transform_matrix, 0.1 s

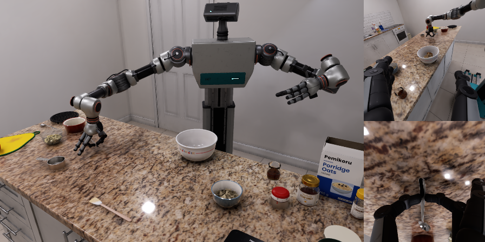R 473 -683 21, -11 -11 -99, 72 -70 0, 5, tips 0 -15 129, 23 96 134, 0 8 130, -23 96 135. L 540 227 298, 6 -94 -33, -97 2 -25, 126, tips 0 76 145, 23 -74 147, 0 -74 147, -23 -74 147. Base. Camera 1703 -167 692, -92 -5 -40, -4 100 -3
right matrix: 0.690 0.716 -0.108 0.473 0.707 -0.698 -0.115 -0.683 -0.157 0.003 -0.988 0.021; gripper: 0.005; thumb: 0.000 -0.015 0.129; index: 0.023 0.096 0.134; middle: 0.000 0.008 0.130; ring: -0.023 0.096 0.135
left matrix: -0.239 -0.969 0.065 0.540 -0.334 0.019 -0.942 0.227 0.912 -0.246 -0.328 0.298; gripper: 0.126; thumb: 0.000 0.076 0.145; index: 0.023 -0.074 0.147; middle: 0.000 -0.074 0.147; ring: -0.023 -0.074 0.147
base: 0.000 0.000 0.000

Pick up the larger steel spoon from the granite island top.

right matrix: 0.690 0.716 -0.109 0.473 0.706 -0.699 -0.114 -0.682 -0.158 0.002 -0.987 0.055; gripper: 0.000; thumb: 0.000 -0.012 0.127; index: 0.023 0.092 0.138; middle: 0.000 0.004 0.128; ring: -0.023 0.094 0.136
left matrix: -0.239 -0.969 0.065 0.540 -0.334 0.019 -0.942 0.227 0.912 -0.247 -0.328 0.298
